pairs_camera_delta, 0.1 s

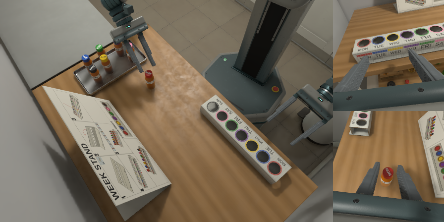R -75 -169 884, 43 85 30, -85 50 -20, 42. L 396 67 806, -72 66 20, -56 -73 40, 96. Base. Camera 835, -5 -45 -89

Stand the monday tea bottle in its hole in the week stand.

R: position x=+5 y=+15 z=+18 | L: position x=+0 y=+0 z=+0 | base forward=+0 left=+0 turn_left=+0.0
